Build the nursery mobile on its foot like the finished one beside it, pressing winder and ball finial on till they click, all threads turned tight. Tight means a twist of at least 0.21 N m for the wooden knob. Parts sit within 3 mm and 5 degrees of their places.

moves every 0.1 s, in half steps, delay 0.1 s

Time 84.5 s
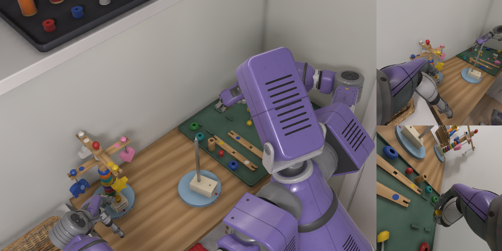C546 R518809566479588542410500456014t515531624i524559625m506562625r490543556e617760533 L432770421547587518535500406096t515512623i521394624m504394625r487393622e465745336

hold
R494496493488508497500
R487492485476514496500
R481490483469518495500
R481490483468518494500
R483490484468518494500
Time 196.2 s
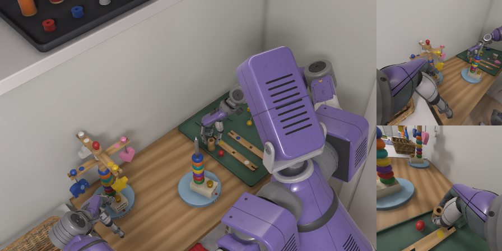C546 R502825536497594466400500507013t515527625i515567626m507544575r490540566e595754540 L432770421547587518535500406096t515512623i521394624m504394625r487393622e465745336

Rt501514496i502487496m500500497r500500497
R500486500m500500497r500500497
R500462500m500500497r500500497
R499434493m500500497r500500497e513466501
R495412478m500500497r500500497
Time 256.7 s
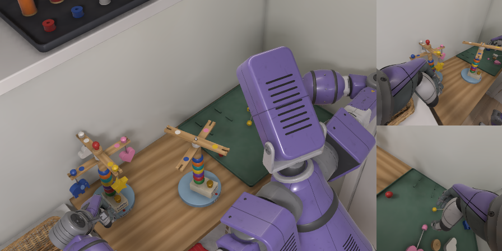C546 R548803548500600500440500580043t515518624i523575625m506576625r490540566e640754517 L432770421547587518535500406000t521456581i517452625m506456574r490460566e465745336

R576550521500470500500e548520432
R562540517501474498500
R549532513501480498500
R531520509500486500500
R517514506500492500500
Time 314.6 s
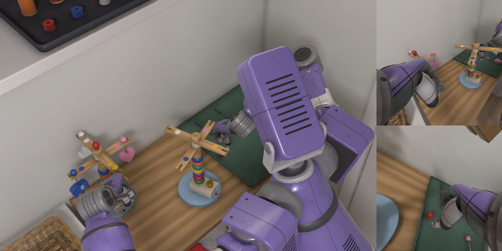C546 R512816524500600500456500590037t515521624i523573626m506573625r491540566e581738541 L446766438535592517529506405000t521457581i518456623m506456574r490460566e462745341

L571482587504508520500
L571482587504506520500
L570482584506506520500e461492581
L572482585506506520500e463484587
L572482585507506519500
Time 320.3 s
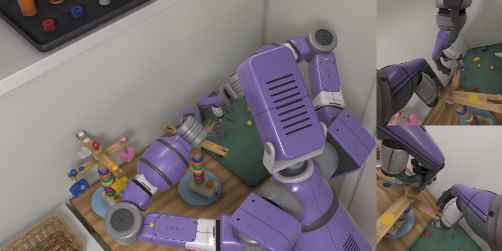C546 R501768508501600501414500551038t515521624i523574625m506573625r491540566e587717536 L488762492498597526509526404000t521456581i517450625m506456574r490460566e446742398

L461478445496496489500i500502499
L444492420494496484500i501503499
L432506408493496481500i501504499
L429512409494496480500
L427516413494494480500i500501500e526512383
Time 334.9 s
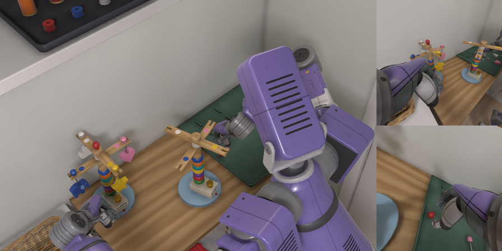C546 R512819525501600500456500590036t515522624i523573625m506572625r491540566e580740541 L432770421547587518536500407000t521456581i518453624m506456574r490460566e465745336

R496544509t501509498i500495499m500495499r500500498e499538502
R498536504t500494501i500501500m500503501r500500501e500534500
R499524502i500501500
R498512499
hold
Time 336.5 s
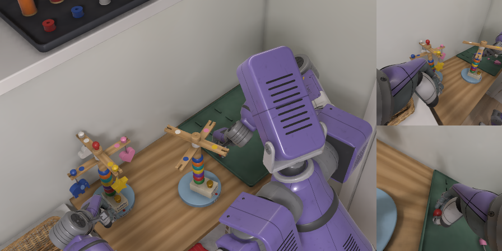C546 R511830527500600500457499590019t516530624i524564625m506564625r490540566e578748541 L432770421547587518536500407000t521456581i518453624m506456574r490460566e465745336

Rt499499500i500495500m501500500
Rt500505499i500499499m500498499
Rt502513496i499496498m500495497r500500498
Rt503520494i499494498m499492497r500500497
R500486500t502514495i499494498m500494497
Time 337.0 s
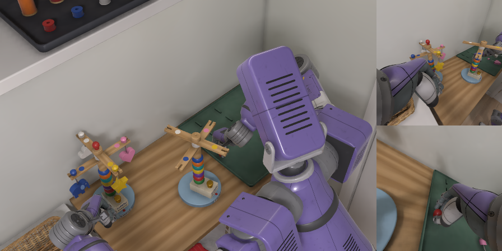C546 R511830527500600500457499590016t515530624i524562625m506563625r490540566e578748541 L432770421547587518536500407000t521456581i518453624m506456574r490460566e465745336

R500460500t501514496i499493498m500493498r500500497
R519436502i498492497m500492497r500500497
R549428504500502500500
R548420506t501516495r500500497e567460497
R514406508498504499500t501518494i499491498m499491497
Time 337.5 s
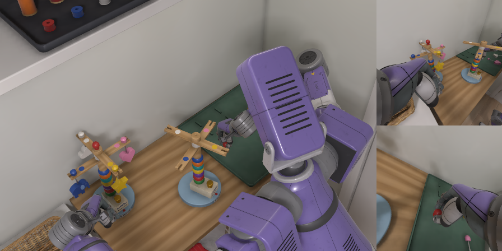C546 R517817528499600500458499591015t516531624i523561625m506562625r490540561e587743541 L432770421547587518535500407000t521456581i518453624m506456574r490460566e465745336

R474398508t502520493i499491497m499491496r500501497
R447400507501504498500
R432408505r500501498e445446495
R428408505i498490497r500501499e441448489
R428408505500502500500e441450485
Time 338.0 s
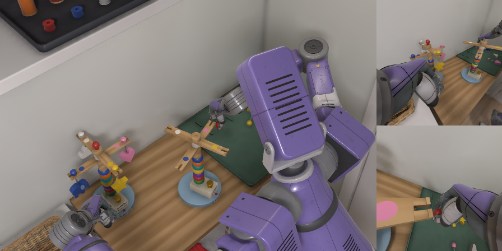C546 R507792530500600500460500592014t516532624i524562625m505561625r490541557e586730540 L432770421547587518536500407000t521456581i518453624m506456574r490460566e465746336

R426408504t501519494r499501499e438454481
R426412504500502500500e442454478
R427412502500502500500
R431412493500504500500
R434410481
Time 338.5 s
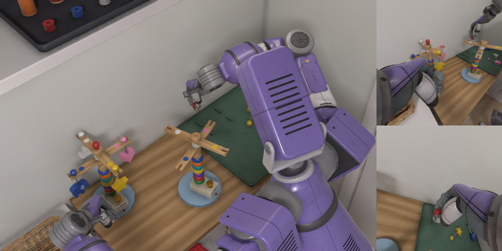C546 R488768530500600500462500592014t516532624i524562625m505561625r489542556e570718535 L432770421547587518535500407000t521456581i518453624m506456574r490460566e465746336

R450420456502504501500
R473440424502508501500e453456459
R502466402501508503500e466460463
R524490392499508502500e476468470
R535508402500508500500
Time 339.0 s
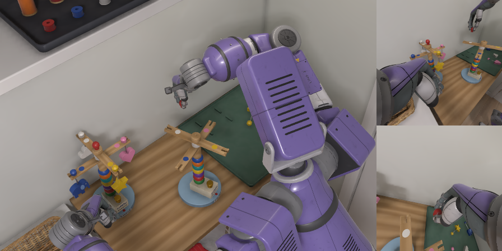C546 R480752513499600500467499594014t516532624i524562625m505562625r489542556e556707525 L432770421547587518535500407000t521456581i518453624m506456574r490460566e465746336

R537514412
R532514424498504499500
R527512440498504499500
R520510456498504499500
R512506473
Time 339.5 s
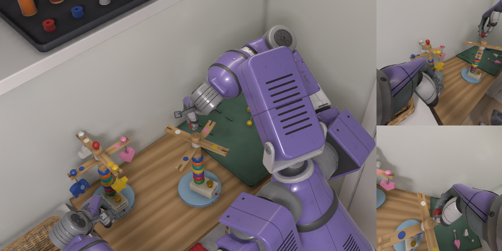C546 R488755492499600500472500596014t516532624i524562625m505562625r489542556e551703520 L432770421547587518535500407000t521456581i518453624m506456574r490460566e465746336

R507502485
hold
hold
R500500500
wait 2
R499510497t500518493i498489496m501492497r500501500
R499518497e495500496
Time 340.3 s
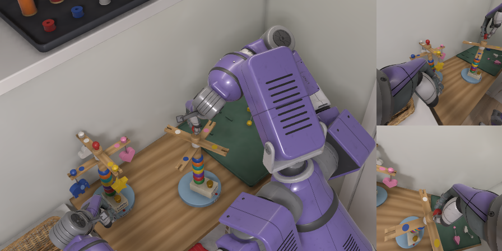C546 R490755490500600500472500596014t516532624i524562625m505562625r489542556e550703518 L432770421547587518536500407000t521456581i518453624m506456574r490460566e465745336

R501518498
R501512498
R500506500
R500504500
hold
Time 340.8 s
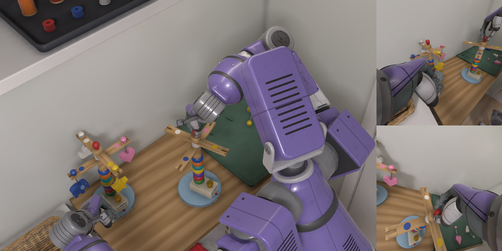C546 R489759489500600500472500596014t515532624i524561625m506562625r489543556e549703518 L432770421547587518536500407000t521456581i518453624m506456574r490460566e465746336

hold
Rt502514496i498492498m500494498
Rt501505499i499497499m500498499
R500502500t500499500i500501500m500501500
Rt500499500i500501500m500501500
Rt500499500i500502500m500502500
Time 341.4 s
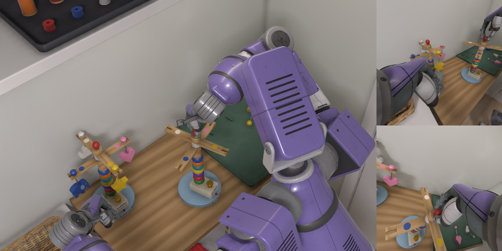C546 R489759489500600500472500596016t515531624i524562625m506563625r489543556e549703518 L432770421547587518536500407000t521456581i518453624m506456574r490460566e465746336

Rt500498500i500502500m500502500
Rt500496500i500504500m500504500
hold
Ri500503500r500498504
Rm500501500r501497506
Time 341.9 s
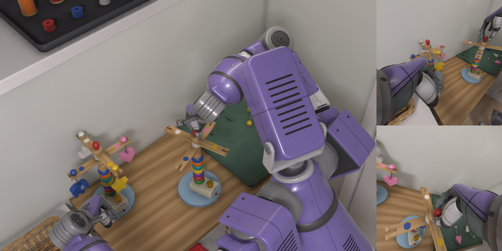C546 R489759489500600500472500596026t515526624i524567625m506568625r489543556e549703518 L432770421547587518536500407000t521456581i518453624m506456574r490460566e465746336

Rr501497507
R500498500t500499500i499501500r500499506
R500496500r500500504
R499492502
R499490502r500500501
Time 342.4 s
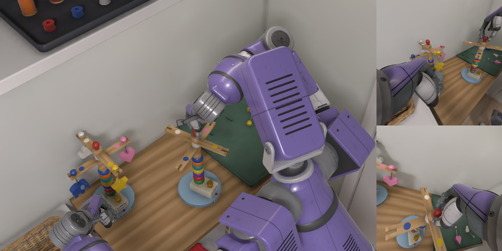C546 R489758489500600500472500596028t514525624i524568625m506568625r490540565e549703518 L432770421547587518536500407000t521456581i518453624m506456574r490460566e465746336

R500490500
R500494500
R500496500
hold
hold
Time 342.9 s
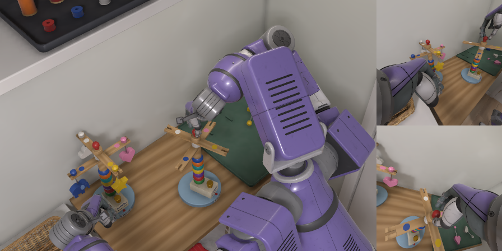C546 R489757489500600500472500596028t514525624i523568625m506568625r490540566e550703518 L432770421547587518536500407000t521456581i518453624m506456574r490460566e465746336

hold
Rt501504500i500496500m500496500
hold
Ri500495500m500495500
Rt500503500i500495500m500495500
Ri500495500m500495500
Rt500503500i500495500m500495500
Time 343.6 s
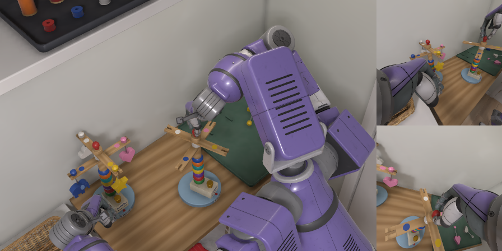C546 R489757489500600500472500596018t515529624i523563625m506563625r490540566e550702518 L432770421547587518536500407000t521456581i518453624m506456574r490460566e465746336

Rt500503500i500495500m500500501
Ri500499500m500501500
Rt500506499i499497499m500496498
Rr500500498
R500506500t501506498i499495498m500494498
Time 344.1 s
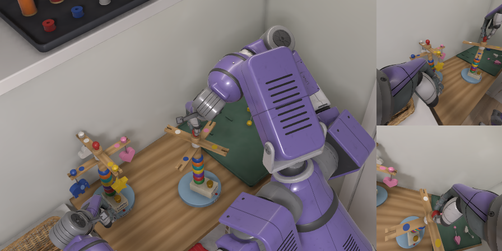C546 R489756489500600500472500596013t515532624i524559626m506561625r490540566e550702518 L432770421547587518536500407000t521456581i518453624m506456574r490460566e465746336

R500514500t501506498m499493498r500500497
R500520500t501507498i500495499r500501498
R502526501501500498500t501508498r500501498
R502528501m500494498
R501528498t501507499i499496499m500495499
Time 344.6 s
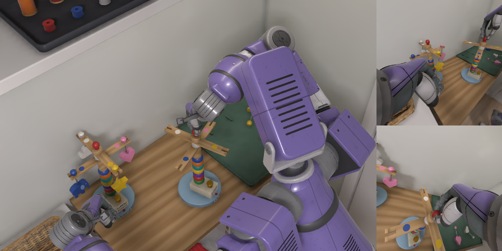C546 R489757490499600500472499596012t515532624i524558626m506560625r490541562e550703518 L433770421547587518536500407000t521456581i518453624m506456574r490460566e465746336

R501520498
R500496500t501510498i498494498m500494498
R501480498t501511497
R500476500t501512497i499493498m500494497
R500476500t501513496i498492497m500492496r500500499
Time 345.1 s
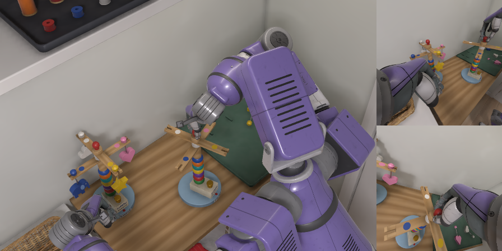C546 R489760490501600500472500596015t515530625i524560626m506560627r490541562e549704519 L432770421547587518535500407000t521456581i518453624m506456574r490460566e465746336

Rt501514496i498491497m500491496
Rr500500499
Rt501512496m500491495r500500499
Rt501513496m500490495
Rt501506498i499497499m500495498
Rt500499500i499500500m499500500r500500501
Ri500501500m500501500
Rt500498500i500502500m500502500
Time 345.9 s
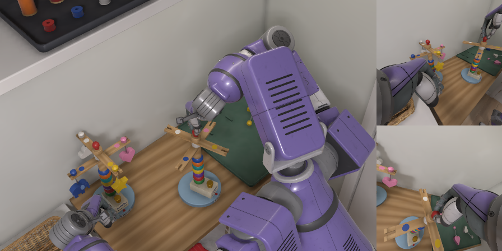C546 R489757490500600500472500596011t515532624i523558625m506560626r490541560e550703518 L432770421547587518536500407000t521456581i518453624m506456574r490460566e465746336

Rt500498500i500502500m500503500
Rt500497500i500503500m500503500
R500502500t500493501i500510500m500508500r500500502
Rt500494500i500511499r500499503
Rt500497500i500507500r500499504
Ri500501500m500501499
